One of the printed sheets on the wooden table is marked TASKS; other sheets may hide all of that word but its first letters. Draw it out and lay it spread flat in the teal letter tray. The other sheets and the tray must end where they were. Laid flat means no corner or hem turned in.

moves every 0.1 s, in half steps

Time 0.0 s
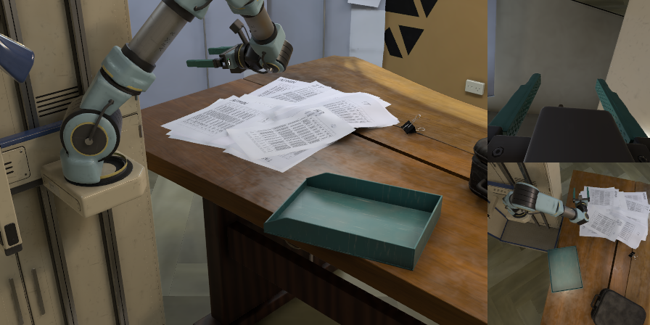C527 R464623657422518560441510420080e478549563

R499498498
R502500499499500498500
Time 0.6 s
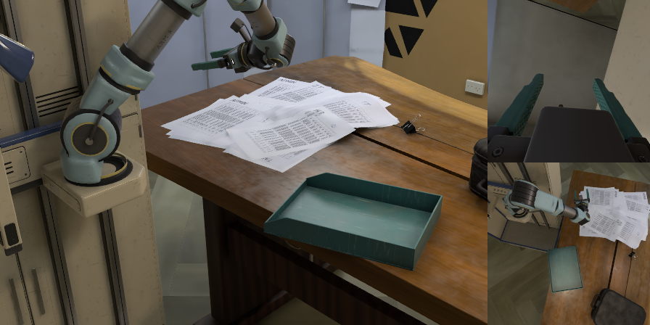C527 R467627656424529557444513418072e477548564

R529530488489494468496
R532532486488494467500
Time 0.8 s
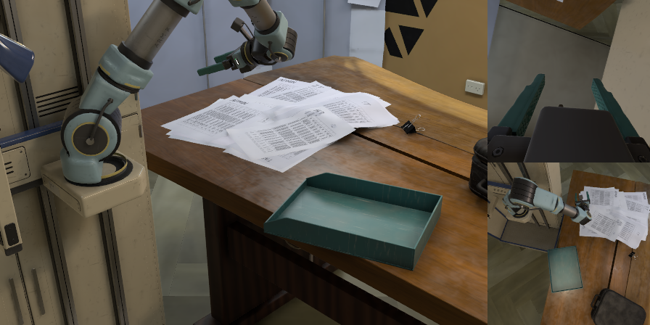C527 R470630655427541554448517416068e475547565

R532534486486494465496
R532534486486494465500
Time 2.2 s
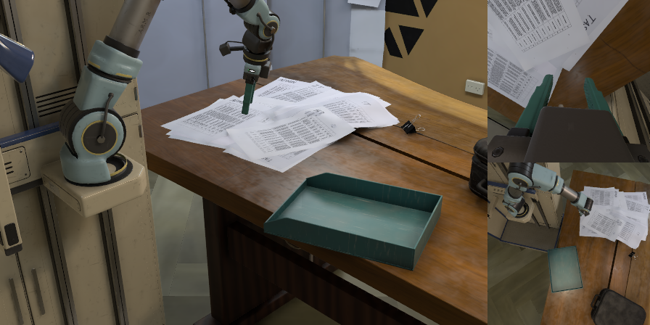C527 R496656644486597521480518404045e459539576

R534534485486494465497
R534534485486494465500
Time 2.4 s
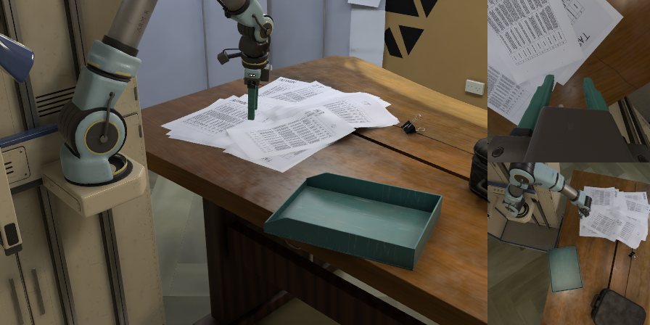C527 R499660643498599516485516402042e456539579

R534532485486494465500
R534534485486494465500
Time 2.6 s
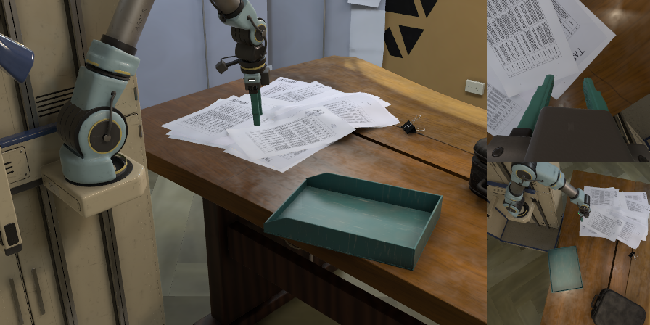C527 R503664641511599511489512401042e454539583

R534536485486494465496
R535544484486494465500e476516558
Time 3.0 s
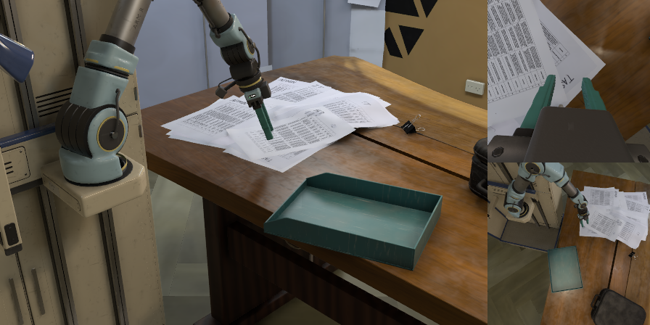C527 R511675638534594503496505400038e450542595

R530558487491496474500e509536553
R524550489492498479500e518536541
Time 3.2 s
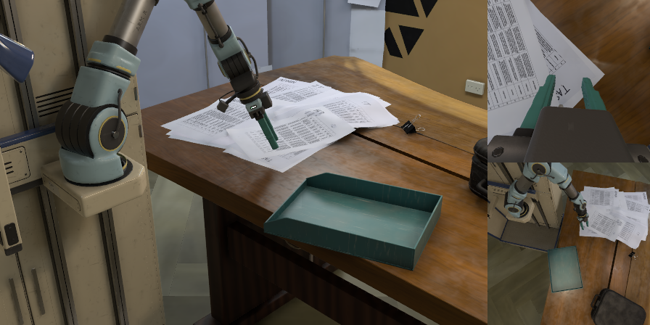C527 R514681637542591501498502400038e451546600

R515538494495498484500e516528528
R510522497497498490500e510518517
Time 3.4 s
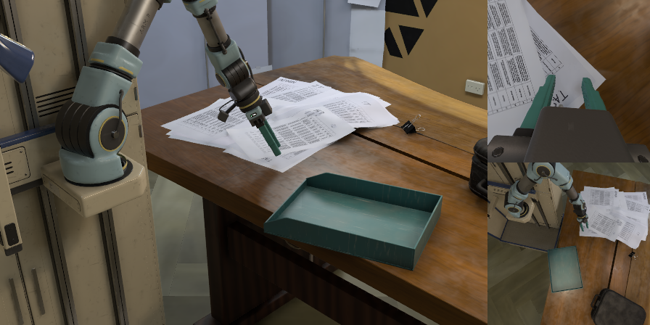C527 R515685637546589500499500400038e453550604

hold
hold
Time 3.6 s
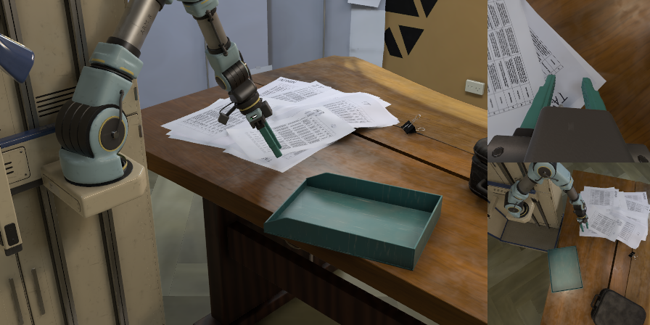C527 R515685637547588499499500400038e453551605

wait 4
R500498497
hold
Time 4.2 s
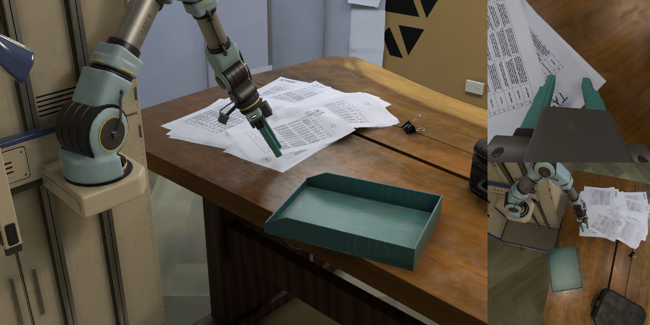C527 R515685637547588499499500400038e453551605

hold
hold
hold
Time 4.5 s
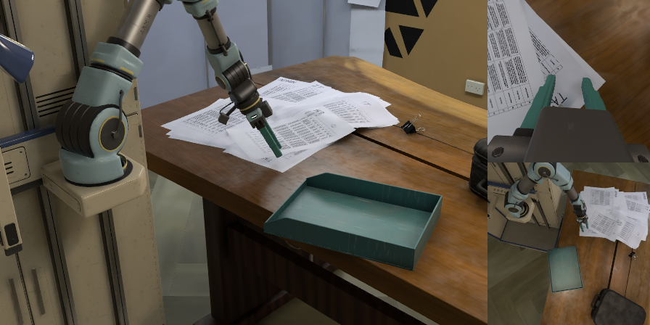C527 R515685637547588499499500400038e453551605

R502504499e507502500
R504508499502500499500e512506499
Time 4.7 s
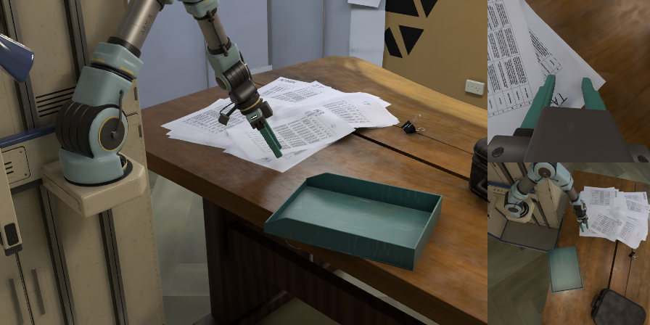C527 R516686637548588499499500400038e454551604

R506508501e514506499
R504508499e514506499
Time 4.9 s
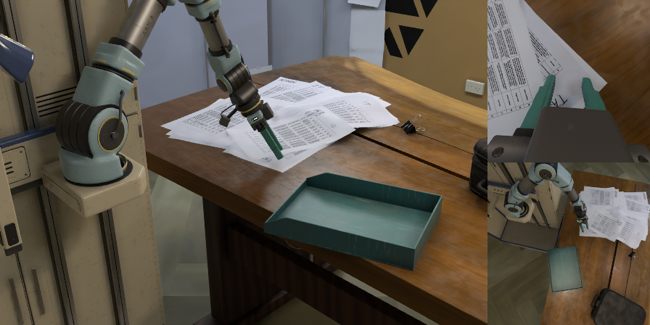C527 R516687637548588500499500400038e455551604

R504508499e516506498
R506508501e515508496
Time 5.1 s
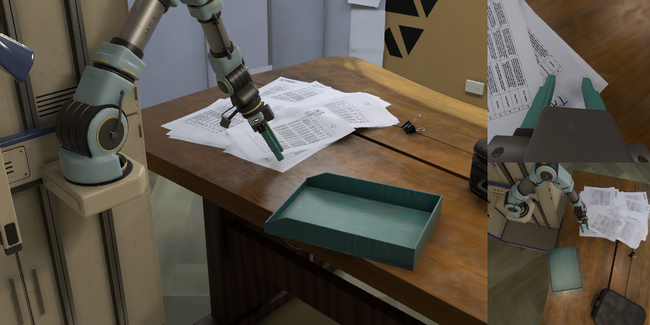C527 R517688637548588500499500400038e457552604

R506506501e515508496
R503508500e515506496
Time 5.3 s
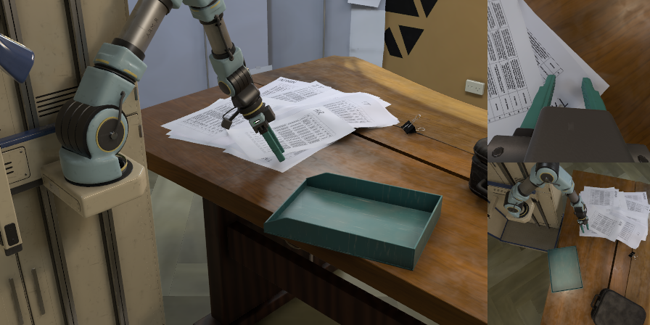C527 R517689637548588500499500400038e459553604

R502510499e515506496
R502510499e515508496
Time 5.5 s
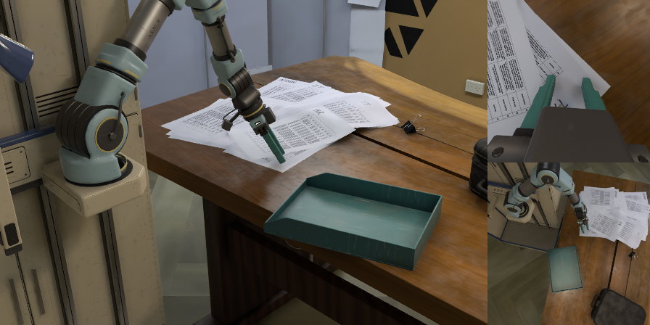C527 R518690637548588500499500400038e460554604

R500508500e513506498
R499508498e515506496
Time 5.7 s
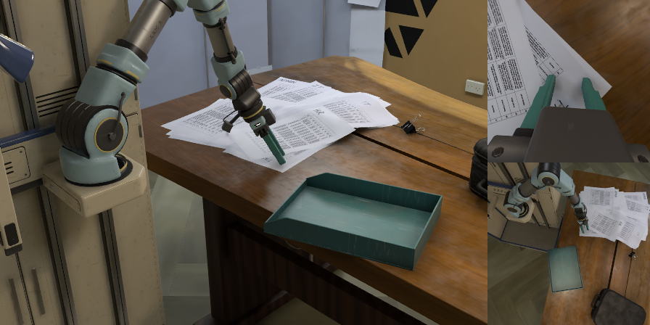C527 R518691637548588500499500400038e462555603

R499508498e515506496
R500498500e497500502
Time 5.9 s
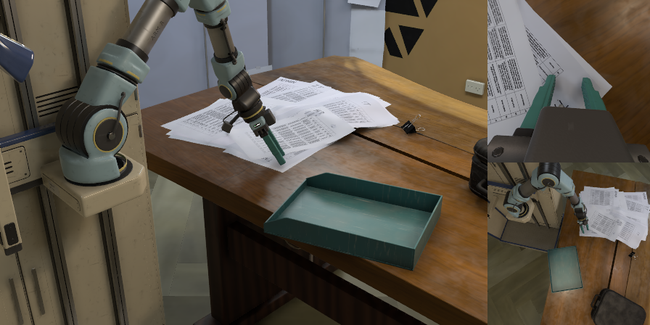C527 R518691637548588500499500400038e463555603

R499498498
hold
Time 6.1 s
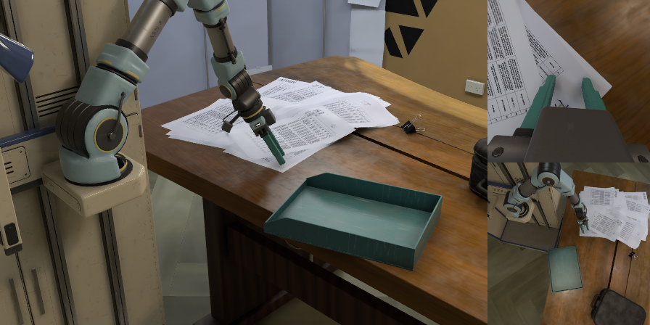C527 R518691637548588500499500400038e462555603

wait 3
R500500500
R500502500e512502493
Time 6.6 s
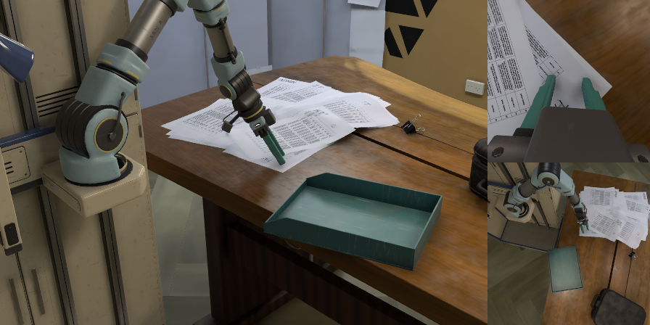C527 R518691637548588500499500400038e462555603

hold
hold
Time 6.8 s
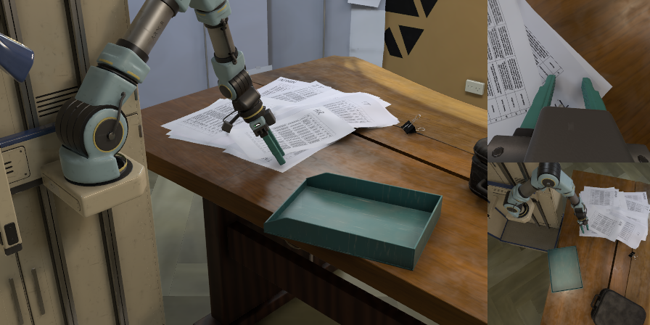C527 R518691637548588500499500400038e463555602

hold
hold
R500502500500498500490e510504493
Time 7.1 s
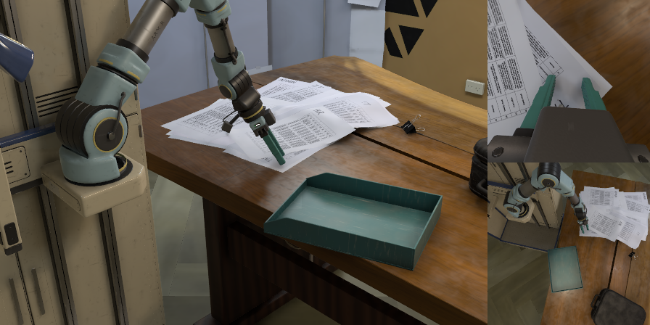C527 R518691637548588500499500400038e463555602

R500502503500498500490
hold
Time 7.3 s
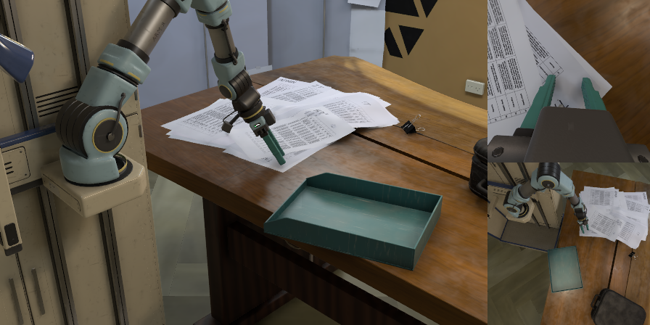C527 R518691637548588500500500400038e464555601

R500502503
R500502503
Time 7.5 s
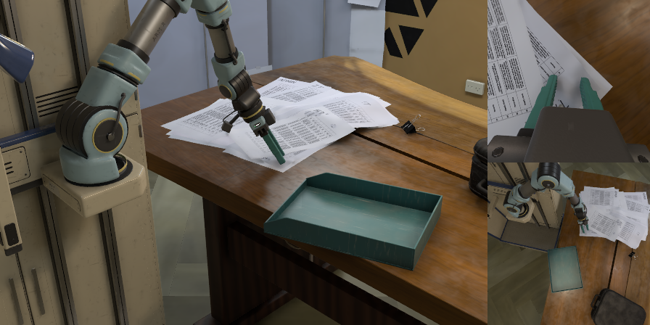C527 R518691638548588500500500400029e464555601

R500502503500500500497
hold
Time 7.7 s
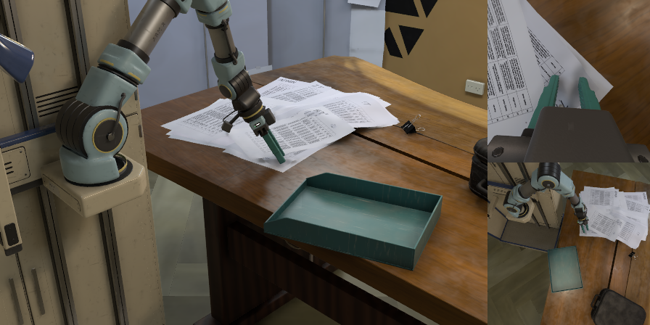C527 R518691638548588500500500400027e464555601

hold
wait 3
R500502500501500502492
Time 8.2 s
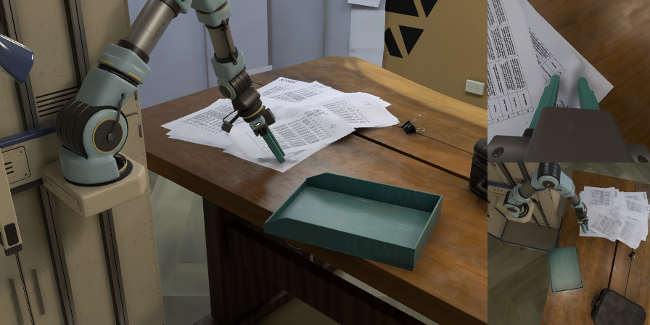C527 R518691638548588500500500400026e464555602

R500502503501500502490
hold
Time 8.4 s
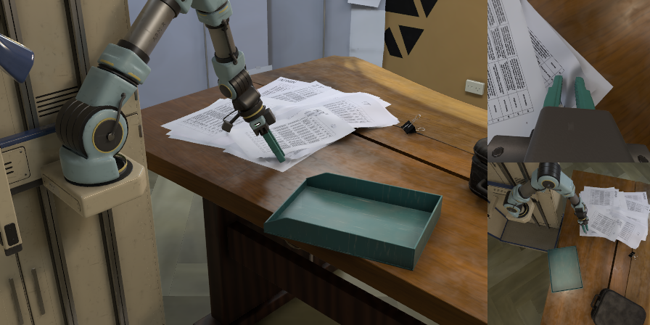C527 R518691638548588500500500400017e464555601

R498502504500500500491
R499502506500500500492
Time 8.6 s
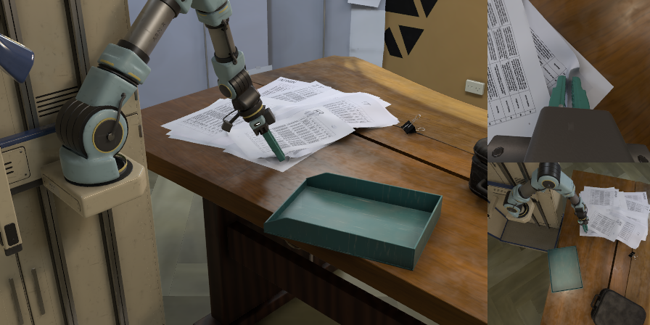C527 R517691639548588500500500400008e464555602

R501504504500500500497
R500502503
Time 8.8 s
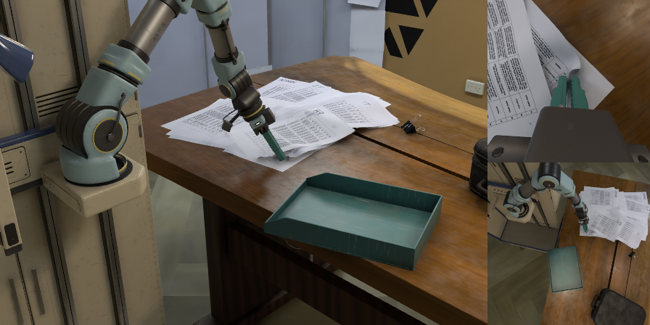C527 R518691639548588500500500400003e464555602

R500502503
R500502503
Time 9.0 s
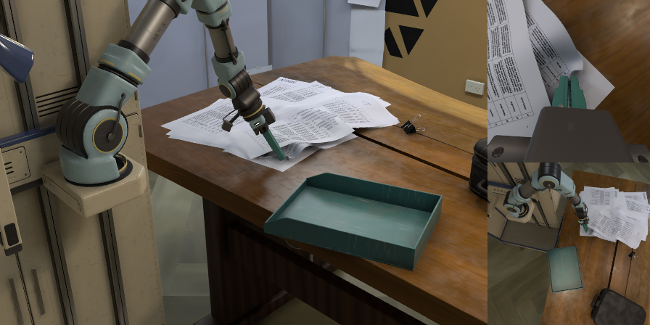C527 R518691639548588500500500400002e464556602

R500502503
R499496498
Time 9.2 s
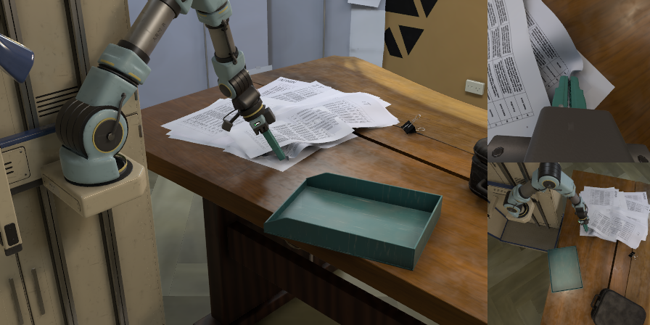C527 R518691639548588500500500400002e464556602

R500488493
R500474483
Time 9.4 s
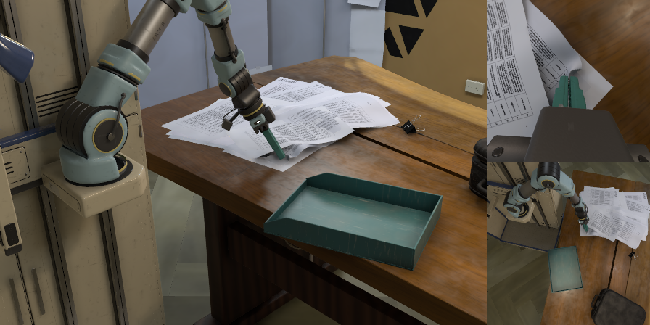C527 R518689638548588500500500400002e464555601

R498460474
R499446466
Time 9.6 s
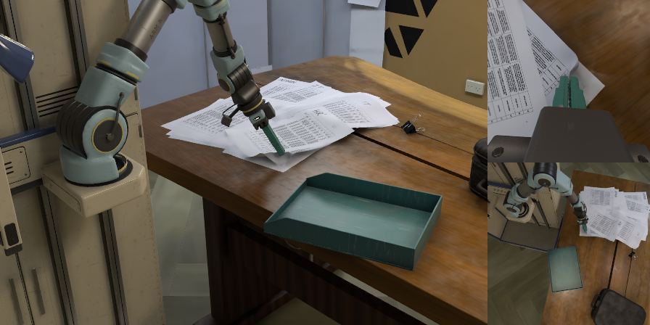C527 R517685635548588500500500400002e463551598

R500438460
R500434457
